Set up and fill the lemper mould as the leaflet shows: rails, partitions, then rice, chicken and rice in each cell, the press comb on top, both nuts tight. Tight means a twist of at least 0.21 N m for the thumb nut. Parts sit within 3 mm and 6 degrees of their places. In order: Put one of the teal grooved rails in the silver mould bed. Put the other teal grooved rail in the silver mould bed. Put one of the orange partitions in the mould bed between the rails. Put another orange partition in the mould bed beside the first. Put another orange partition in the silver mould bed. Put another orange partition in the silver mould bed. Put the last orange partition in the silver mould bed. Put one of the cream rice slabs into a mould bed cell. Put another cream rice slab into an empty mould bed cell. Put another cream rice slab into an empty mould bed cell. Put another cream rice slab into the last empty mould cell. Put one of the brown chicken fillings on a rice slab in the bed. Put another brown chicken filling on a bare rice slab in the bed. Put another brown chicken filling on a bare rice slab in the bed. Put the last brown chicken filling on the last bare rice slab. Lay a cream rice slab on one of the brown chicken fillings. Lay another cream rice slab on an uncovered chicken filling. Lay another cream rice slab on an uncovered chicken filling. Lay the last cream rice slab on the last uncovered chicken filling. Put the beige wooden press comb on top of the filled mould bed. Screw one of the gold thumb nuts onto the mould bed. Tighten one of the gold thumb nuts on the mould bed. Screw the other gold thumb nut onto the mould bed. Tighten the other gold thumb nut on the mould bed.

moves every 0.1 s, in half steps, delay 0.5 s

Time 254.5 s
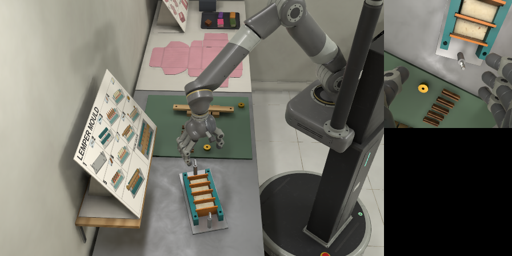C543 R503786529503600501411503454109t500429676i530561678m500561678r470561678e574659564

R500508629499450502500t500502500i500496500m500496500r500496500
R498512629499452502500t500504500i500499500m500499500r500499500
R498518629500456500500
R496526626500460500500t500505500r500501500
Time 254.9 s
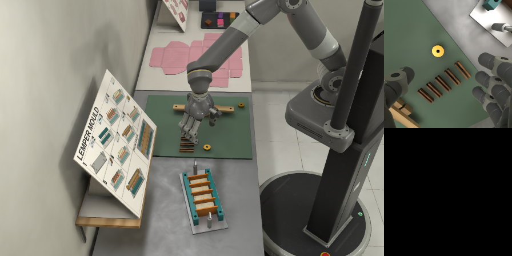C543 R503786558501600501435502424092t500438676i530553678m500553678r470553678e577656578

R499532618500468500500i500499500m500499500r500499500
R500536598500478500500i500501500m500501500r500501500
R498536570499486502500
R498534541
